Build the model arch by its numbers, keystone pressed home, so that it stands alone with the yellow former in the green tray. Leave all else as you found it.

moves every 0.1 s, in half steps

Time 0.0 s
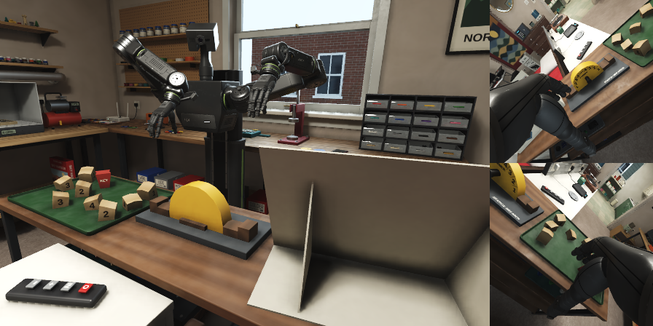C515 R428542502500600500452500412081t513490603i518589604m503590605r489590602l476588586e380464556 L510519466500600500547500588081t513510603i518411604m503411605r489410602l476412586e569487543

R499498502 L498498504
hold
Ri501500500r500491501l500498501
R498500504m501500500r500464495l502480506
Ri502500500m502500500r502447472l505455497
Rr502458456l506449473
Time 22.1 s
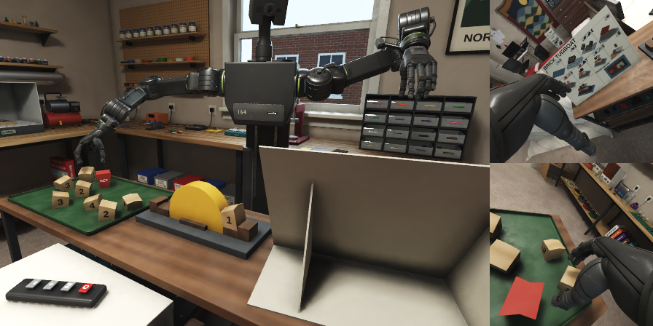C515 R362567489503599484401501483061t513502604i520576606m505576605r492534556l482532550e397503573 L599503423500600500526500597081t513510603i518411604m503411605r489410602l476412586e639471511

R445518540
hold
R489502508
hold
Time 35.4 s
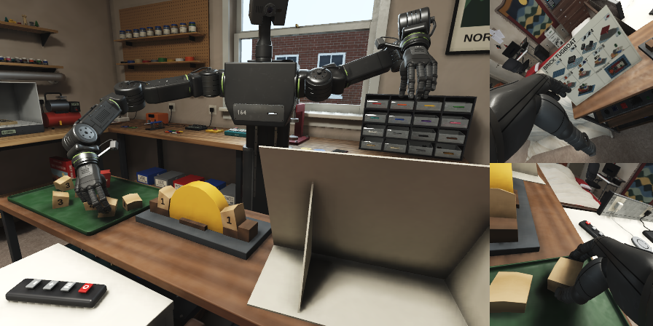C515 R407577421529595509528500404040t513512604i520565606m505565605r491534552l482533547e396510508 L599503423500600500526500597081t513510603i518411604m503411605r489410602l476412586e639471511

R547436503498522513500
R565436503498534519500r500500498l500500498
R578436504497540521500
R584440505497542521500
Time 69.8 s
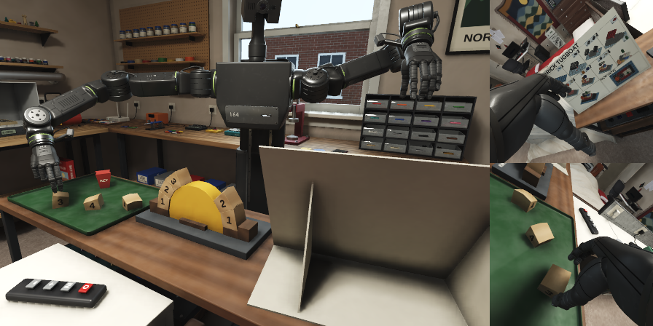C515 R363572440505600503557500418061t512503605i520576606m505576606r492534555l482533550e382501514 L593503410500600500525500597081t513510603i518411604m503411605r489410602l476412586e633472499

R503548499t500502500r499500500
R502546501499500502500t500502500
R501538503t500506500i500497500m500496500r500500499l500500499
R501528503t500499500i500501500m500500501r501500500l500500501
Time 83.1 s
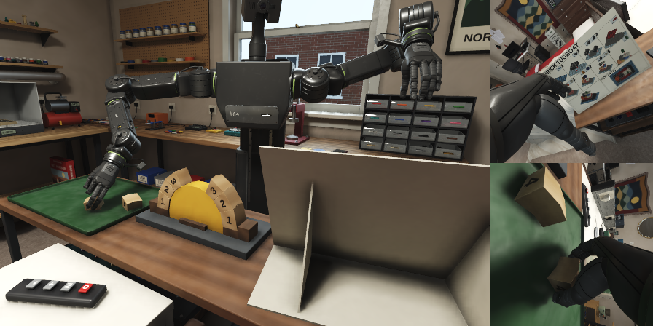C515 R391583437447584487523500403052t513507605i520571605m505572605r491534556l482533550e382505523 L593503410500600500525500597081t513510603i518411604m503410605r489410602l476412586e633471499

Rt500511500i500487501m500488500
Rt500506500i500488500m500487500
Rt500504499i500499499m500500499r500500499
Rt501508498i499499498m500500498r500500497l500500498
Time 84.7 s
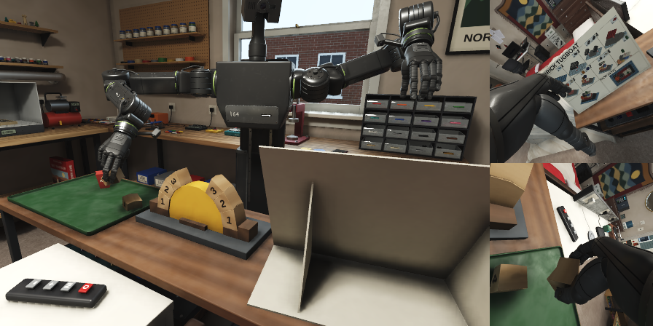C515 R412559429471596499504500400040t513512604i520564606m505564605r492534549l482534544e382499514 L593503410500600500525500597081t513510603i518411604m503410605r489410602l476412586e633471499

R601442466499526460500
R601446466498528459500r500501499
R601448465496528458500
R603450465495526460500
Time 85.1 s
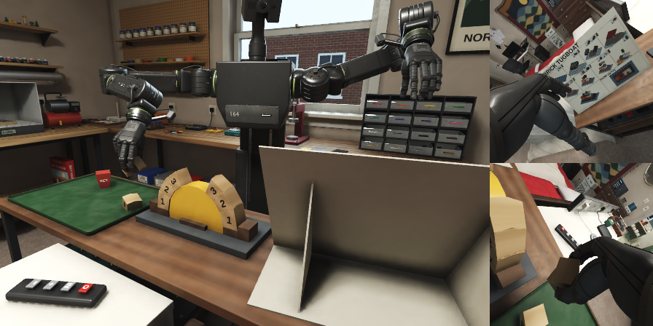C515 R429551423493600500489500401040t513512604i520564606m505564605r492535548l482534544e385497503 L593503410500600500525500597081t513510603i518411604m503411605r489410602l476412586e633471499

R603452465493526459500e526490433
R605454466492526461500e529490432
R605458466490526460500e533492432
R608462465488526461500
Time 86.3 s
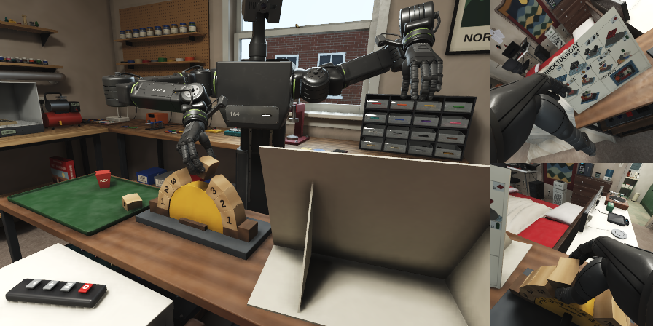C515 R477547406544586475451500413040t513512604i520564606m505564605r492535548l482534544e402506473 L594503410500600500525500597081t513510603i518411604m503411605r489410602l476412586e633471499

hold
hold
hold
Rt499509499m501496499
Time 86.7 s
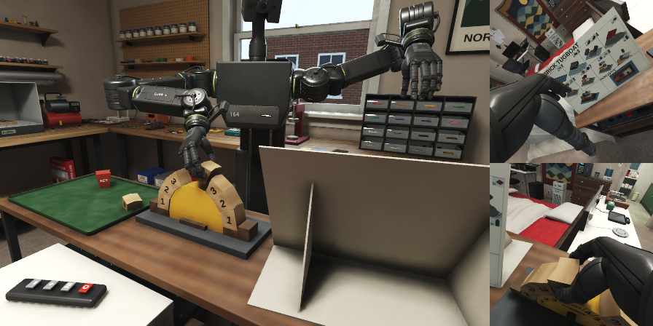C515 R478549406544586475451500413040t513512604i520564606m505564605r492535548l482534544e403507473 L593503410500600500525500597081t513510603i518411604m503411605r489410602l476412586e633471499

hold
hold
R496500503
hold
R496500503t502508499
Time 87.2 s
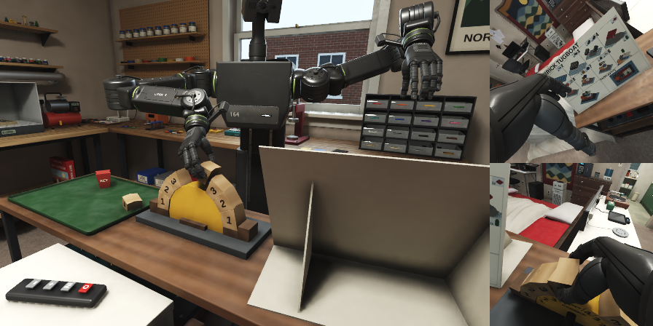C515 R478549406544586475451500413040t511512604i520564606m506565605r492535548l482534544e403507473 L593503410500600500525500597081t513510603i518411604m503411605r489410602l476412586e633471499

R496498503
hold
hold
hold
R499508502499502497500
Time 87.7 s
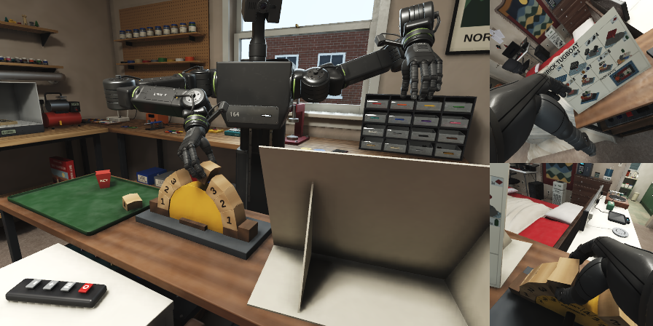C515 R477549406544586475451500413040t512512604i520564606m506565605r492535548l482534544e402507473 L593503410500600500525500597081t513510603i518411604m503411605r489410602l476412586e633471499

R499516502
R500520500499502497500
R500518500499502497500
R500516500499502497500
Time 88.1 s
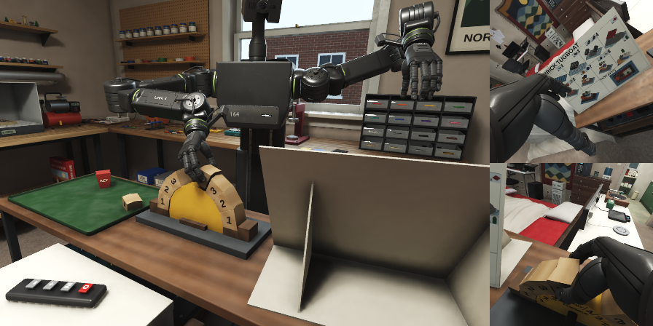C515 R478552405545585474450500413040t512512604i520564606m506565605r492535548l482534544e403509473 L593503410500600500525500597081t513510603i518411604m503410605r489410602l476412586e633471499

R500510500
R500506500
hold
hold
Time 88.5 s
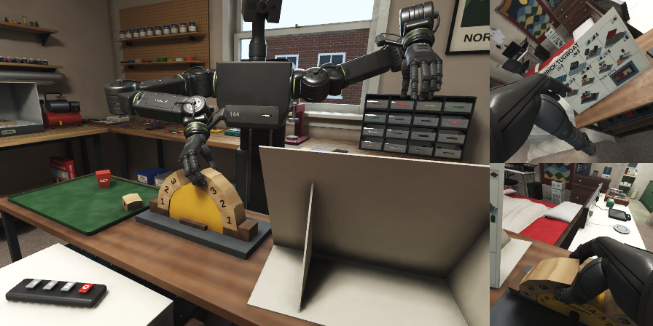C515 R478553405546585473449500414040t512512604i520564606m506565605r492535548l482534544e403510473 L593503410500600500525500597081t513510603i518411604m503410605r489410602l476412586e633471499

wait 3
Rt501504500i500497500m500498500
R498496504t500499500i500499500m500499500
Ri500501500m500501500
R499492502t500499500i500502500m500502500
R499476502t500498500i500503500m500503500
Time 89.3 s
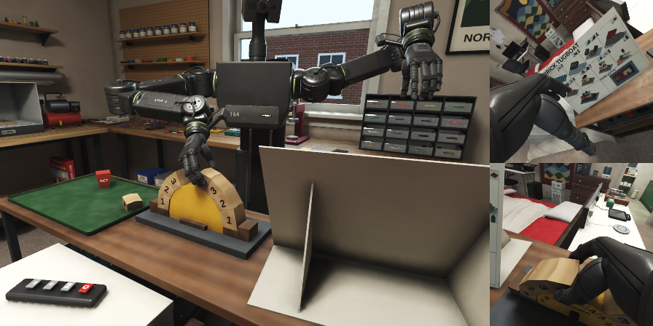C515 R478553405546585474449500414044t512510604i520566606m506566605r492535548l482534544e403510473 L593503410500600500525500597081t513510603i518411604m503411605r489410602l476412586e633471499

R496456503t500497500i500503500m500503500e496472498
R484430510498502499500t500493500i500509500m500508500r500500502l500500501e481458511
R466418519497504496500i500509500m500508500r500500503l500500503e469454527
R438442537495510491500r500499503l500499502e447472559
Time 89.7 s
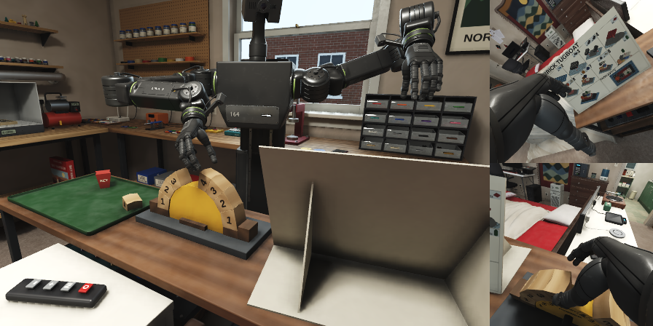C515 R475542407546584472448500415059t512503604i520575606m506574605r492535551l482534546e401505474 L594503410500600500525500597081t513510603i518411604m503411605r489410602l476412586e633471499

R410478552494514488500m499503500r500500502l500500501
R394516560491516487500r500500502l500500501
R389538564491516487500
R390554562491518487500r500500502l500500502
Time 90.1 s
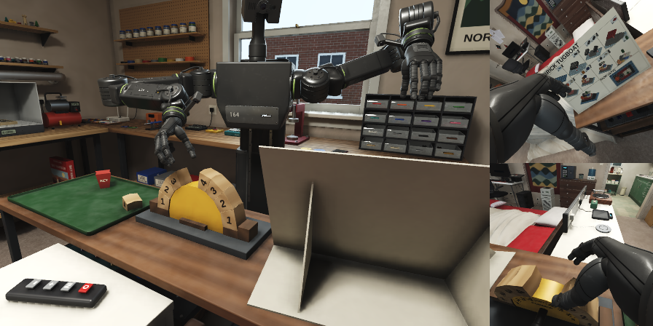C515 R458544416549579464441500420061t512502604i520576606m505576605r492535553l482534547e390506491 L593503410500600500525500597081t513510603i518411604m503411605r489410602l476412586e633472499

R393562562490518489500e455518629
R395566561490518489500r500499502l501499503
R397568561490518489500
R397570561490516489500l500500501
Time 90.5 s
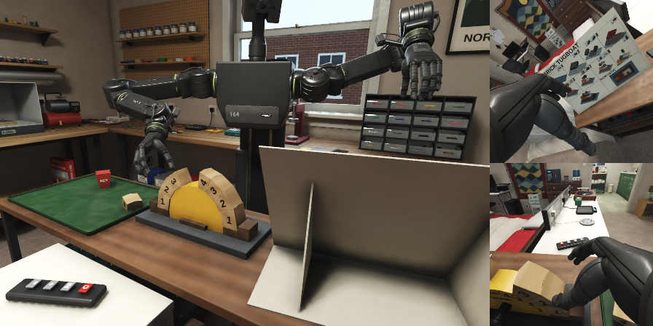C515 R441555425550573454433500426061t512502604i520576606m505576605r492534555l482533550e383509513 L593503410500600500525500597081t513510603i518411604m503411605r489410602l476412586e633472499

R397572561488516488500
R398572560488518488500
R401572559490518489500
R412568553493514492500
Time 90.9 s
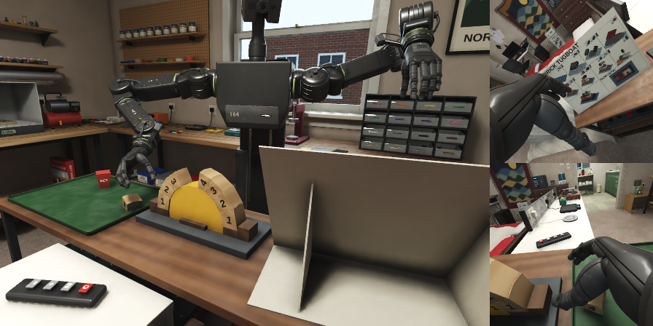C515 R425566434550566444426500433061t512502604i520576606m505576605r492534555l482533550e382508529 L593503410500600500525500597081t513510603i518411604m503410605r489410602l476412586e633472499

R427560545494508495500
R452542530496504498500
hold
hold
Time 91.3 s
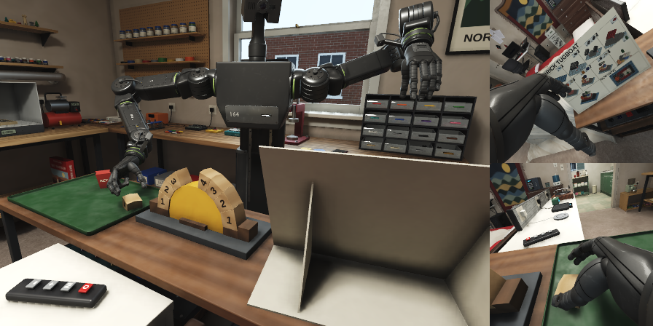C515 R417573439550564442424500435061t512502604i520576606m505576605r492534555l482533550e383506535 L593503410500600500525500597081t513510603i518411604m503410605r489410602l476412586e633472499

hold
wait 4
R502498501
R503498499
hold
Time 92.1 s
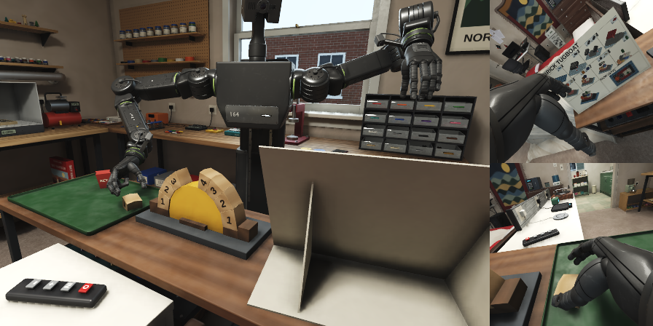C515 R417573438550565442424500435061t512502604i520576606m505576605r492534555l482533550e383507535 L593503410500600500525500597081t513510603i518411604m503410605r489410602l476412586e633472499

hold
hold
R501518503t500504500i500499500m500497500
R501538503498502499500i500497500
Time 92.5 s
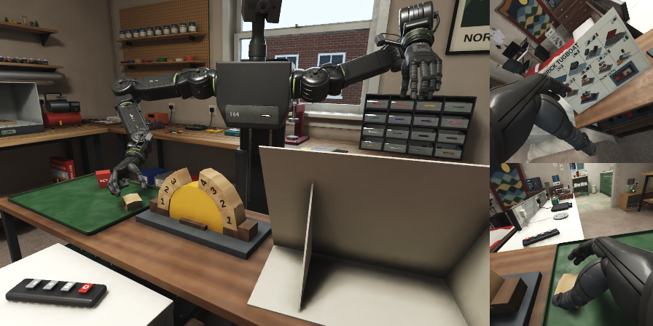C515 R417574438550564442424500435058t512504604i520576606m505575605r492534555l482533550e383507534 L593503410500600500525500597081t513510603i518411604m503411605r489410602l476412586e633472499

R501548503
R501546503i500501500
R501536503t500507500i500499500m500497500r500500499l501500499
R501528503t500500501m500499500r500500501l501500500
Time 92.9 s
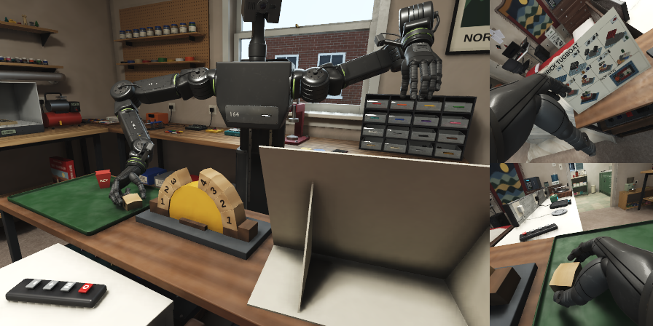C515 R417582438549564441424500436051t512509604i520574606m505572605r492534555l482533550e383511531 L593503410500600500525500597081t513510603i518411604m503410605r489410602l476412586e633472499

Rt500499500r500500501
Rt500497500
hold
R499500502
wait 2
Rt500505500i500496500m500494500
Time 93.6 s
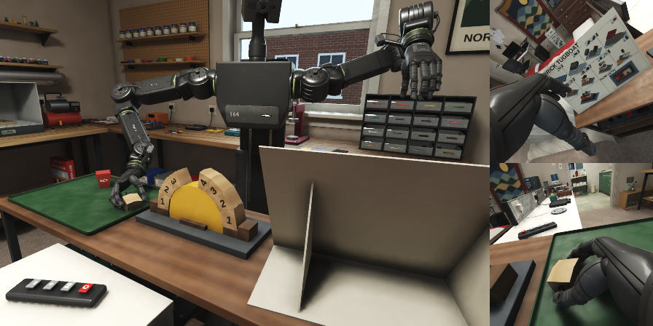C515 R417583438549564441423500436054t512506605i520573606m505572605r492534556l483533550e383512531 L593503410500600500525500597081t513510603i518411604m503411605r489410602l476412586e633472499

Rt500511500i500491500m500489500
Rt500511500i500490500m500488500
Rt500507500i500489500m500487500
Rt500501499i500499499m500498499
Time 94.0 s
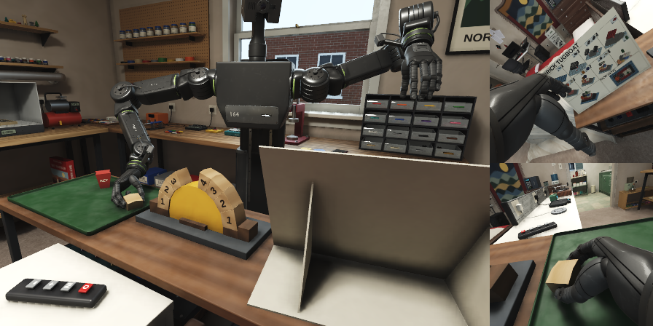C515 R417583438549564441423500436040t512511605i520564606m505564607r492534556l483533550e383512531 L593503410500600500525500597081t513510603i518411604m503411605r489410602l476412586e633472499

Rt501506499i500499499m500498498r500500498l500500499
Rt501510499i500499499m500498498l500500498
Rt501510499i500497500r500500497
R501494503m500496499l500500498
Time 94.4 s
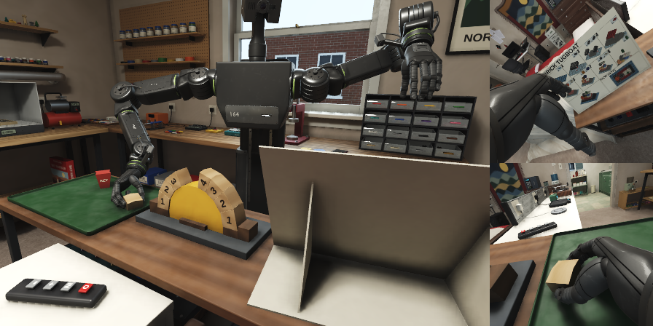C515 R417583438549564441423500436040t513512605i520565605m505564606r492534554l482533548e383512530 L593503410500600500525500597081t513510603i518411604m503411605r489410602l476412586e633472499

R501486503m500495499r500500498l500500498
R504472500
R511456496502500501500t500508499i499496499r500500498l500500498
R521442488508498506500
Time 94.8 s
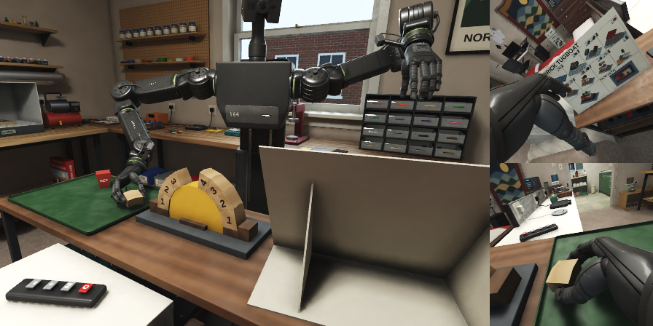C515 R418580438549564441423500436040t513512604i520565605m505564606r492534551l482533546e383510531 L593503410500600500525500597081t513510603i518411604m503410605r489410602l476412586e633472499

R537428478517494515500r500500498l500501498
R555422469524488523500
R566422465531484528500
R572424466534482532500i500497500r499501499e501494420
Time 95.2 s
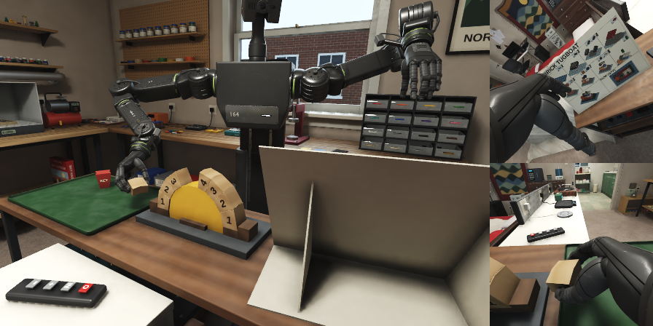C515 R425568433544575451426499433040t512511604i520564605m505564605r492534549l482534544e382509528 L593503410500600500525500597081t513510603i518411604m503411605r489410602l476412586e633472499

R574428467535482533500
R574430467536482535500
R574430467535482537500
R576432466534484536500e533470358
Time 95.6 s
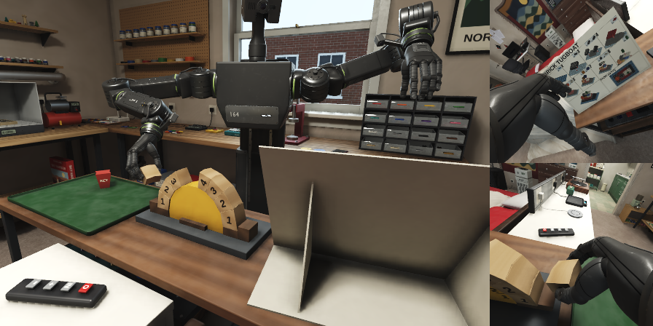C515 R436557428532590471433500426040t512512604i520565605m505564606r491534549l482534544e384507510 L593503410500600500525500597081t513510603i518411604m503411605r489410602l476412586e633472499

R579434465531482537500e548422345
R578434462531484537500e570364345
R576436461529484541500e594330355
R573438460528486543500e616328374
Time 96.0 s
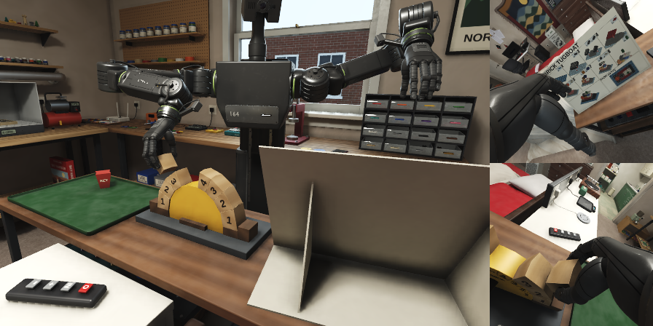C515 R449547422514599491441501420040t512512604i520565605m505564606r491534549l482534544e393491485 L593503410500600500525500597081t513510603i518411604m503410605r489410602l476412586e633471499

R575442459526486543500e636344392
R577462460525486541500e650376406
R579494460525486541500e660410413
R566524470521488535500e646446428
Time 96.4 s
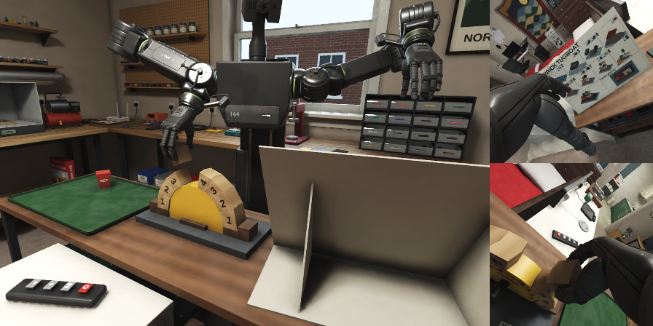C515 R461541415491599507447501415040t512512604i520565605m505564606r491534549l482534544e416469468 L594503410500600500525500597081t513510603i518411604m503411605r489410602l476412586e633472499

R543548481515490525500e614474448
R520548492506494514500e573490469
R504532500
hold
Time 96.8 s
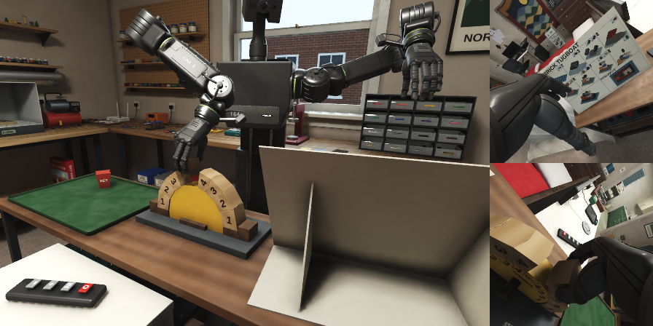C515 R466548412479597512450500413040t512512604i520565605m505564606r491534549l482534544e431465461 L594503410500600500525500597081t513510603i518411604m503410605r489410602l476412586e633472499

R498504504
hold
hold
hold
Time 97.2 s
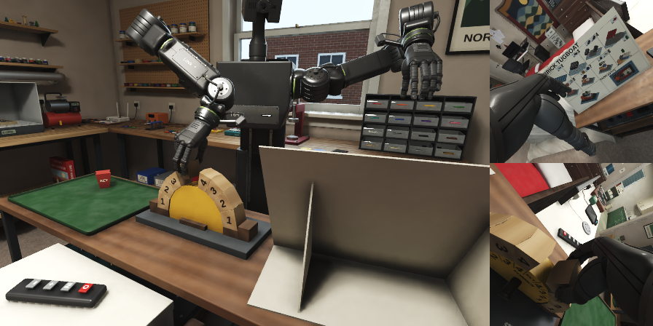C515 R466549413479597512451500413040t512512604i520565605m505564606r491534549l482534544e431465461 L594503410500600500525500597081t513510603i518411604m503410605r489410602l476412586e633472499

hold
R496500503
hold
hold
R498498504
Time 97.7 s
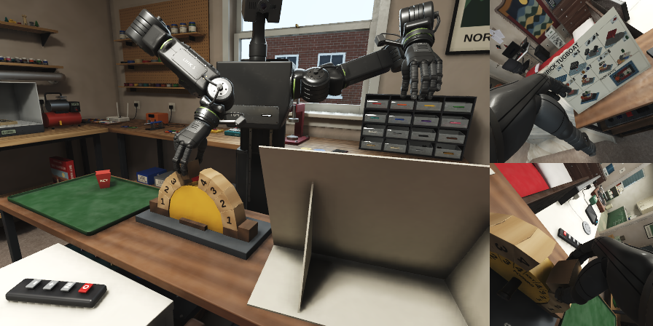C515 R466549413479597512451500413040t512512604i520565605m505564606r491534549l482534544e431465461 L594503410500600500525500597081t513510603i518411604m503410605r489410602l476412586e633472499

R498498504
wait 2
R497508501
R497514501501500498500
R495520502
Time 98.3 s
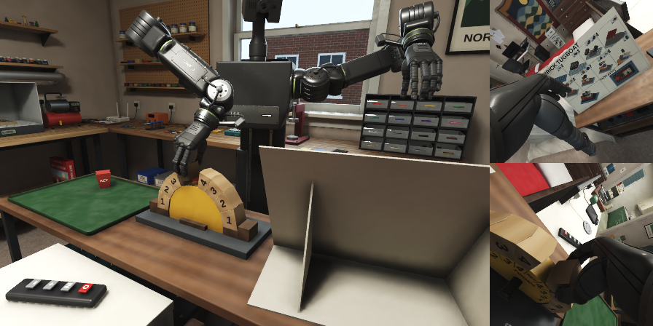C515 R465551413479597512451501413040t512512604i520565605m505564606r491534549l482534544e431466461 L594503410500600500525500597081t513510603i518411604m503410605r489410602l476412586e633472499

R495518502
R494514504
R496510505
hold
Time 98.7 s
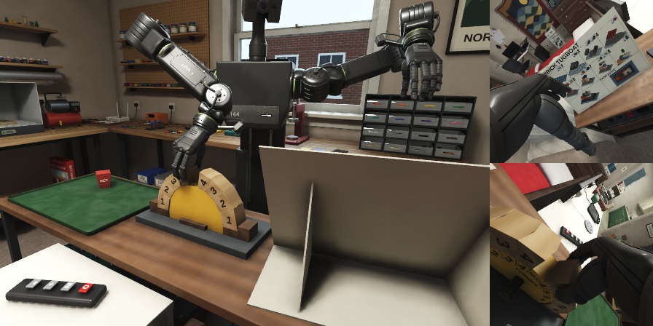C515 R465553413480597513451501413040t512512604i520565605m505564606r491534549l482534544e430468460 L593503410500600500525500597081t513510603i518411604m503411605r489410602l476412586e633472499

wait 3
Rt501504500i500498500m500498500
R497496501t500499500i500499500m500499500
Ri500501500m500501500
R499492502t500499500i500502500m500502500
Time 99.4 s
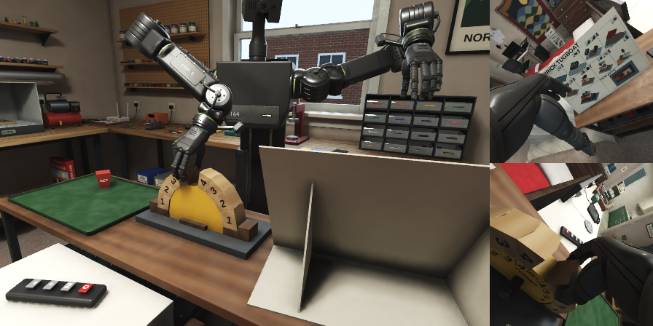C515 R465553413480597513451501413043t513510604i520565605m505565606r491534549l482534544e430468460 L593503410500600500525500597081t513510603i518411604m503410605r489410602l476412586e633472499

R498474504t500498500i500503500m500503500e500482509
R495452506500498500500t500497500i500503500m500503500e503458521
R470442525498494499500t500492500i500509500m500509500r500500502l500499502e482438542
R440446547499488497500t500494500m500509500l500499503e446438565
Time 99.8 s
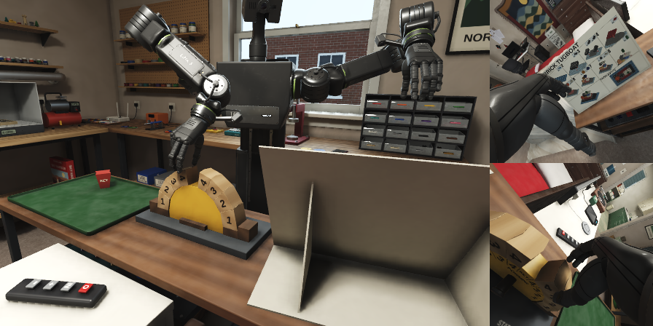C515 R462546414480597512452501412055t512505605i520572606m505572606r491534550l482534545e430462463 L594503410500600500525500597081t513510603i518411604m503410605r489410602l476412586e633472499

R412468568498478495500r500501504e397466584
R392492581499470493500r500500503l500500502
R386512589497464492500r500500503e344532620
R384522593498460490500l500500501e332574646
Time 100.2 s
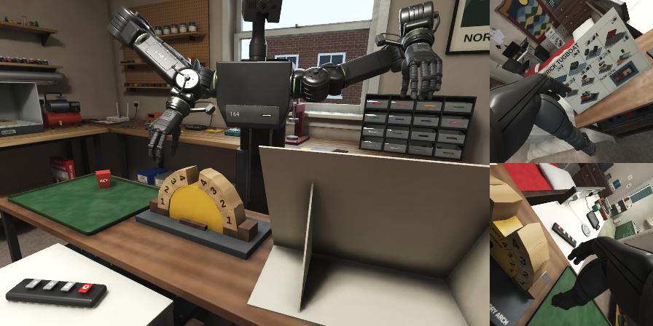C515 R445545427482598507468501405061t512502604i520575606m505576606r491534554l481534548e410459479 L593503410500600500525500597081t513510603i518411604m503410605r489410602l476412586e633472499

R386528594498460490500l501500501e332614674
R386530594498460490500r500500501e352646706
R384534593498460490500l500500501e388668732
R385536591498460490500l500500501e434676743
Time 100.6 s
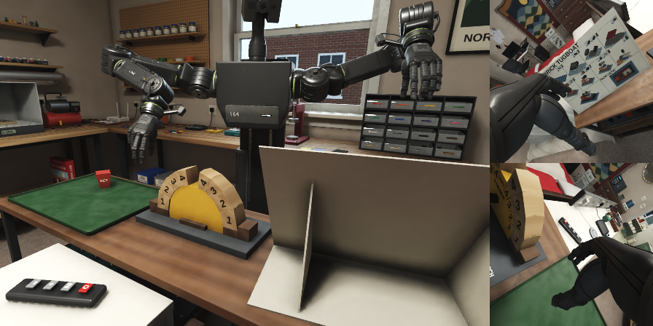C515 R427550442487599502491501400061t512502604i520576606m505576606r491534555l482533549e385480511 L593503410500600500525500597081t513510603i518411604m503410605r489410602l476412586e633472499

R385536591498460490500r500499501e483668738
R383538590500462491500e519634718
R383536590499460493500e545598684
R381536591499460493500e554564650
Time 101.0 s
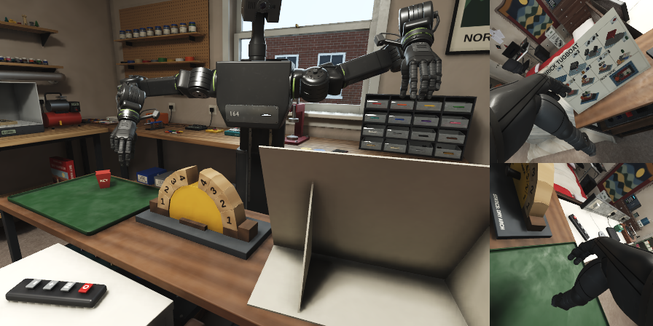C515 R409556456493600500514501401061t512502604i520576606m505576606r492533556l482533549e385504547 L593503411500600500525500597081t513510603i518411604m503410605r489410602l476412586e633472499

R381536591501460494500e553546616
R381536589501460494500e544530583
R382538588502460492500e535528557
R386538585502460492500
